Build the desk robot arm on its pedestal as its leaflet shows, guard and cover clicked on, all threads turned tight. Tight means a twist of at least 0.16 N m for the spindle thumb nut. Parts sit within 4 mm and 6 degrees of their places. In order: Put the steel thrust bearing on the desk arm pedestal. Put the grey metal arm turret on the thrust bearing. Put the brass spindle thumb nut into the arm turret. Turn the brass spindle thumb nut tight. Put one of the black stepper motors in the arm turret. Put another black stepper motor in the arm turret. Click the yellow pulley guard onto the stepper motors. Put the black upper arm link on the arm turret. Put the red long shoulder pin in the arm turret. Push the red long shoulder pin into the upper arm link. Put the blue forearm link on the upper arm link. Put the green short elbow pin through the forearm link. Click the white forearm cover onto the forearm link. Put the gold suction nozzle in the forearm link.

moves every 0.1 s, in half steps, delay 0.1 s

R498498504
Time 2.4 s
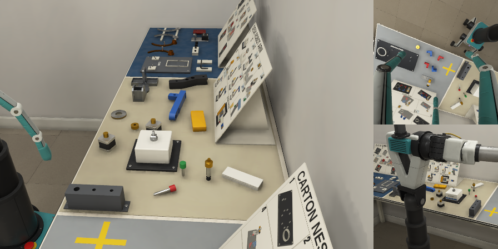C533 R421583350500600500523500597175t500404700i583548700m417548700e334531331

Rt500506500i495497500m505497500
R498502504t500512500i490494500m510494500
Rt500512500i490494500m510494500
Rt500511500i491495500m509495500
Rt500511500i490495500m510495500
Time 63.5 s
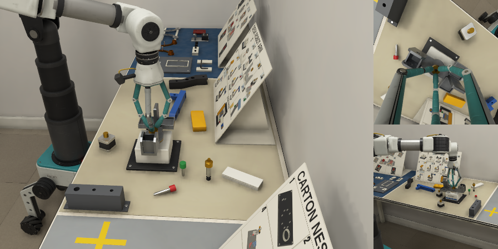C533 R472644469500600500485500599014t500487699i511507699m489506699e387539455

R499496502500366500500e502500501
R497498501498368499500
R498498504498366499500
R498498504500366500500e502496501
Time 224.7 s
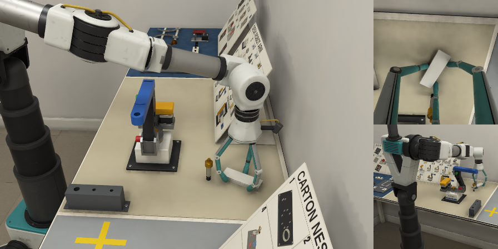C533 R534669438500600500447500415059t500472701i534520700m466520700e446567443

Rt500514497
Rt500515497
Rt500515496
Rt500515496
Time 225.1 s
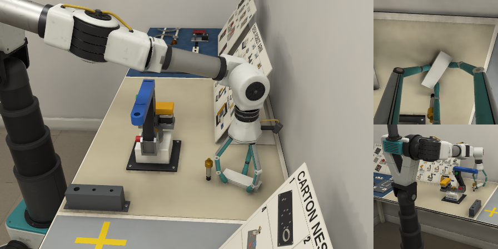C533 R534669438500600500447500415058t500479700i534525700m466525700e446567443

hold
Rt500513496m501494500
hold
hold
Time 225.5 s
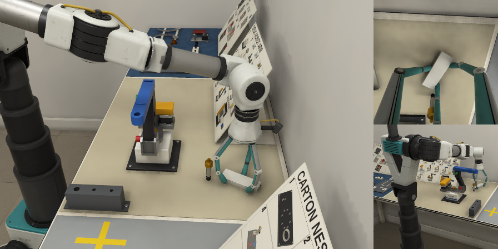C533 R534669438500600500447500415058t500481700i534526700m466526700e446567443

R495484502
R497472501
R497462501
R495460502
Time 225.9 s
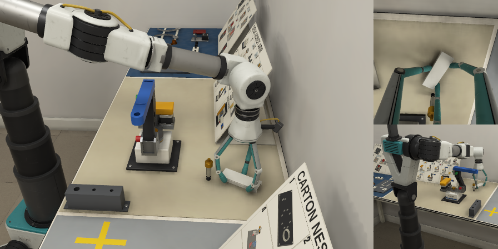C533 R534666438500600500447499415058t500481699i535527700m466527700e446565440

R493466501
R495472502
hold
hold
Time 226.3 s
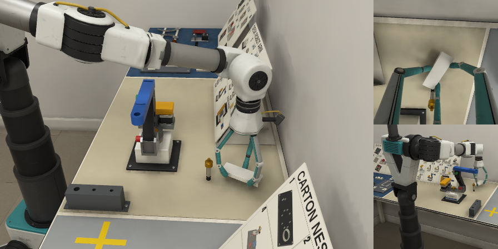C533 R534662438500600499447499415058t500481699i535527700m466527700e445563433

hold
hold
R489478504501488498500
R480458506500474496500
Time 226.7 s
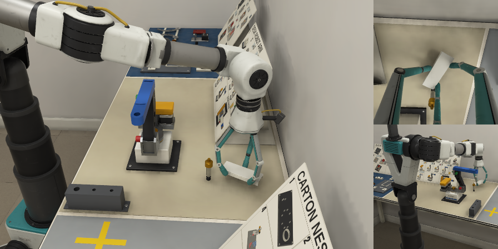C533 R534661438500600500447500415058t500481699i535527700m466527700e445562433

R463430507499456493500
R448412511500442491500e462442374
R435396516500428491500e454432377
R425388518498420490500e451430388
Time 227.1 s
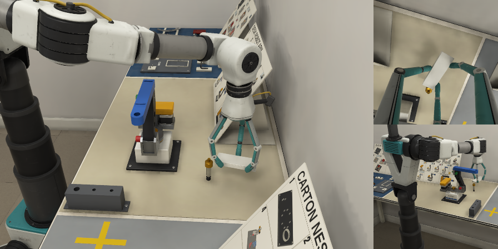C533 R529650439504600499471501404058t500481699i535527700m466527700e441556416

R417386521495416491500e446434399
R413388521494414490500e442438408
R410392522494412490500e445442421
R408396521491412491500
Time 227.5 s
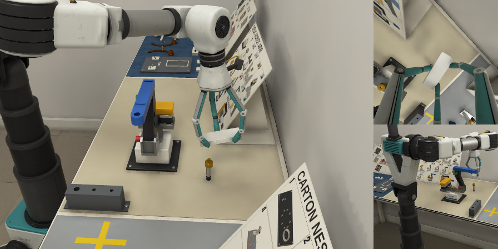C533 R514629442512599500525497403058t500481699i535527700m466527700e429541393

R406400522489412490500
R406406522487412490500
R402410520485412490500
R400416519485412490500e439456451
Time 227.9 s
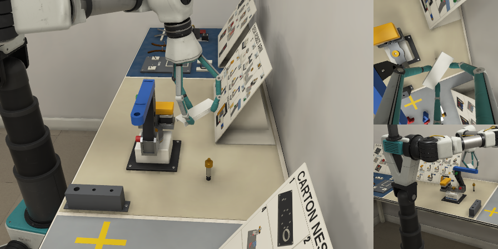C533 R501615445518598501564489424058t500481699i535527700m466527700e421535385

R396424519483412490500e435460451
R394430518483414490500e433460455
R392442517482422491500e436472458
R397454516484434492500e441480465
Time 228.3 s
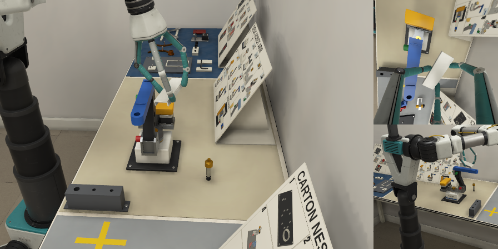C533 R484602448525597501592477467058t500481699i535527700m466527700e410528376

R408472512488456497500
R425490509
R451508506
R476518504
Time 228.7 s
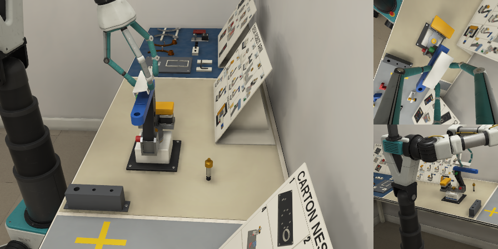C533 R469598449527596502596473492058t500481699i535527700m466527700e401525371

R491518505
hold
R498502504
hold
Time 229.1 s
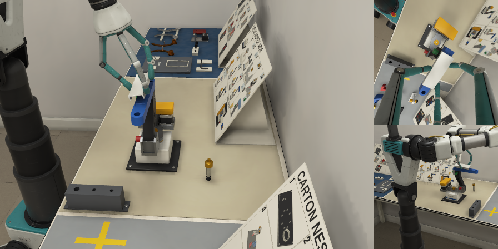C533 R467601449526596502596474492058t500481699i535527700m466527700e401527371

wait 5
R501498503
R503500504
hold
hold
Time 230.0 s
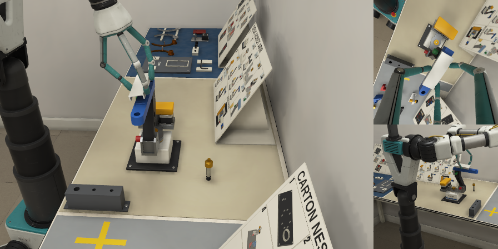C533 R468601449526596502596474492058t500481699i535527700m466527700e401527371

hold
hold
R502498501
R504500500499502502500
R504508500
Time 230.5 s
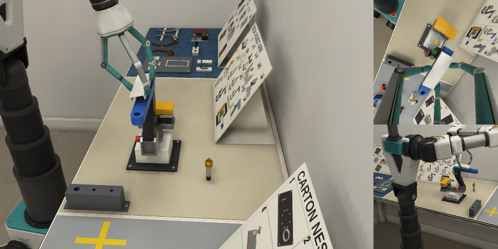C533 R468601449526597502596474492058t500481699i535527700m466527700e401527371

R504514502
R504514502
R507506503499500502500
R510502502500498509500
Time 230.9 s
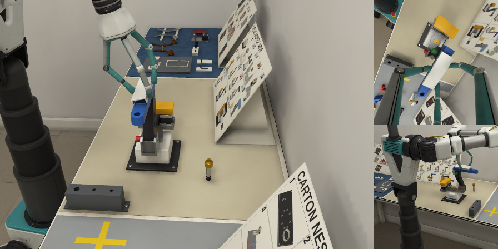C533 R469604449525597501596475491058t500481699i535527700m466527700e402528371

R510500502501498521500
R511500501502498528500
R510500502502500529500
R505502504496500522500
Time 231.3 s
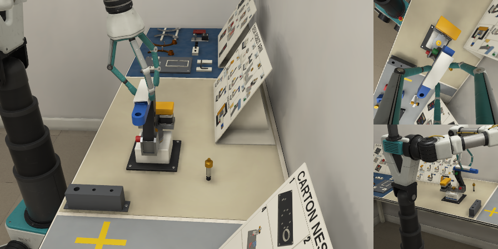C533 R470604449512599502599488492058t500481699i535527700m466527700e407527374

R501502507492500512500e527486522
R497502512491500505500
R496500514
R498502510503500499500
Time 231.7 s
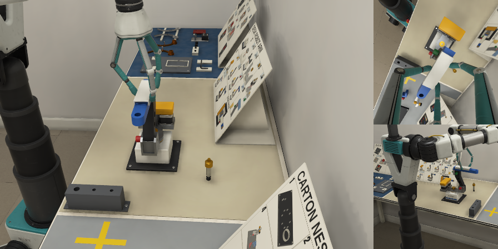C533 R470605450506600499599494492058t500481699i535527700m466527700e411525378

R498506504507500499500
R498510499509500500500
R496514498
R498516499
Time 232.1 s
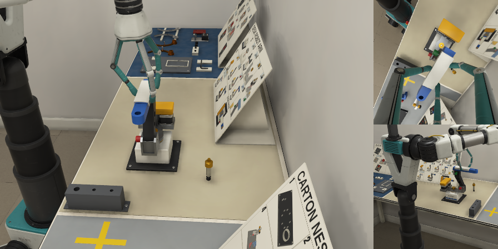C533 R470606450507600502599494492058t500482699i534527700m466527700e410526377

R498518499
R499518502500500500500
R499514502
R498504504
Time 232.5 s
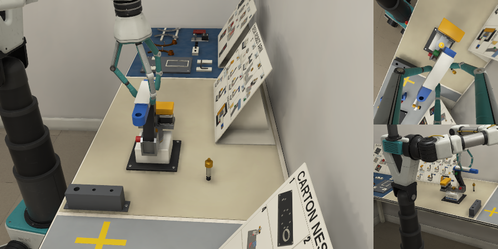C533 R470607449507600503599493492058t500483698i534528700m466528700e409527376

R498494504
R498488504
R499488502
R498488504
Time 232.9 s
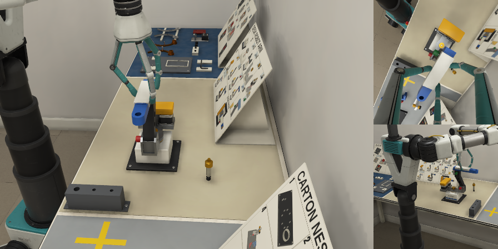C533 R470606449506600503599494492058t500482699i535527700m466527700e409527376

hold
hold
hold
hold
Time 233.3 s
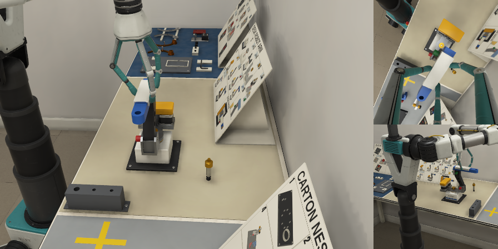C533 R470605450506600503599494492058t500482699i535527700m466527700e409526376

R499496502
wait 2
R498494504
R498492504
hold
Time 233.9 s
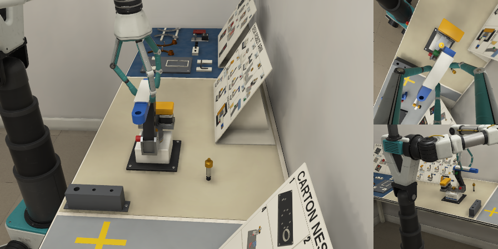C533 R470605449506600503599494492058t500482699i535527700m466527700e409526376

hold
hold
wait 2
R496500503
R496504503
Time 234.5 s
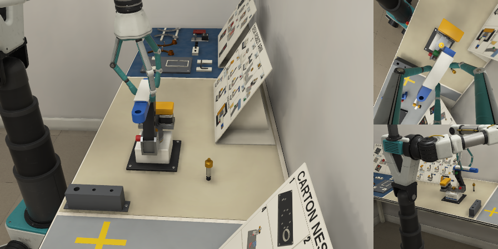C533 R470605449506600503599494492058t500482699i535527700m466527700e409526376

hold
R499500502
hold
hold
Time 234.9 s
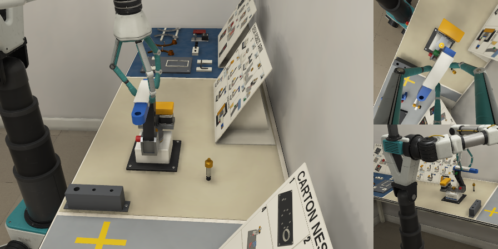C533 R470606450507600503599494492058t500482699i535527700m466527700e409527376

Rt500491500i515508500m485508500
Rt500492499
Ri514509500m485509500
Rt500490500i510504499m490504499
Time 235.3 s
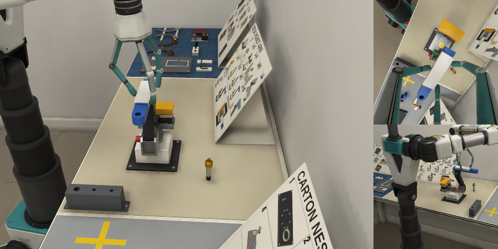C533 R470606449507600503599494492078t500476699i546532701m455532700e409527376

Rt500492501i504498499m496498499
Ri501496499m499495499
Rt500499501i498496500
Ri499497500
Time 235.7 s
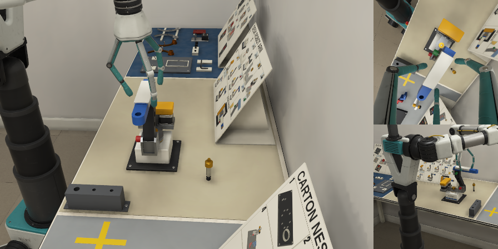C533 R470606449507600503599494492092t500466699i553533699m448532699e409527376

Rm500499500
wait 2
R496484503
R496470503
R496464503
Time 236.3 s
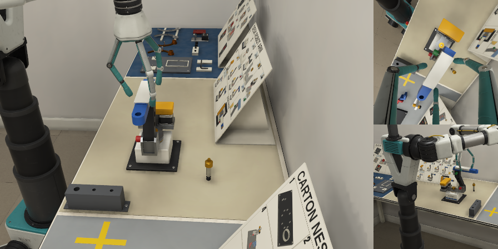C533 R470605449507600503599494492090t500467700i552530700m448531699e409526376

R496470503
hold
hold
hold
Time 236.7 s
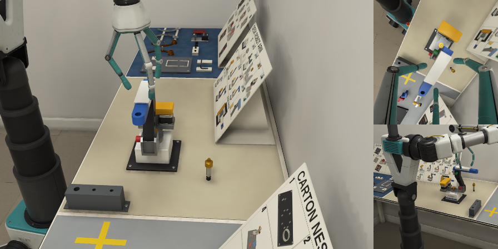C533 R470601449507600503599493492090t500467700i552530700m448531699e408524376

hold
R506484510500506500500t500506500i495497500m505496500
R520474514499512502500t500511500i490494500m510493500
R550476506499522502500t500505500i490494500m511493500e528482524
R579492493500530504500t500505500i490494500m511494500
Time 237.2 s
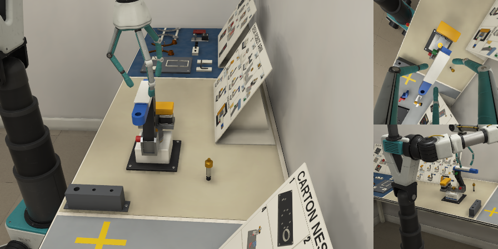C533 R472598450506600503599494488074t500475700i545526700m455526699e411522378

R599518478500538504500t500502500i490494500m511494500
R609538470500540504500i490494500m510494500
R608562469500542504500i490494500m510494500
R601578475499540502500i490494500m510494500e551538542
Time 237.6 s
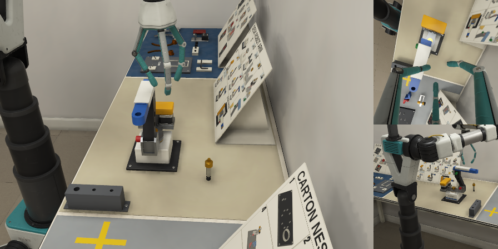C533 R488601447503600502594497467053t500477700i533519700m468519699e419525385

R587594484499540502500i490494500m510494500
R576604489497538501500t500502499i497498499m502499499
R562614496497536501500t500511497i488493496m511494497
R550620497497532501500t500499500i497498500m503499500
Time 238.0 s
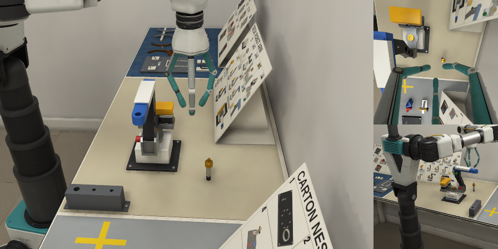C533 R503617443501600501584500446038t500479699i524514699m477513699e428533393

R538616498498526499500t500504499i491495499m508495499e529562536
R529608496498520499500t500493502i502501502m498501502e519556529
R520590494498514499500e515548525
R515576492498510499500e510542520
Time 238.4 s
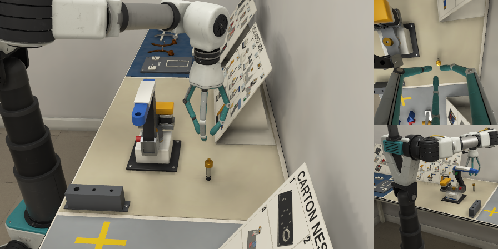C533 R510637442500600500575500434028t500480699i517510699m482510698e433543399

R510556494
R503540499
R499522502501500498500
hold
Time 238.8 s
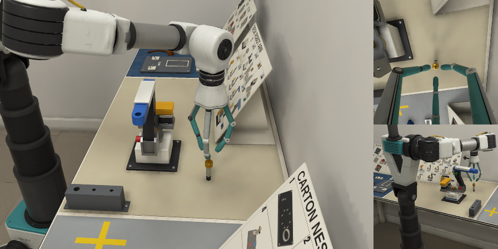C533 R512647441500600500573500432033t500477700i519511699m481511699e434547401

hold
R497498501
hold
hold
hold
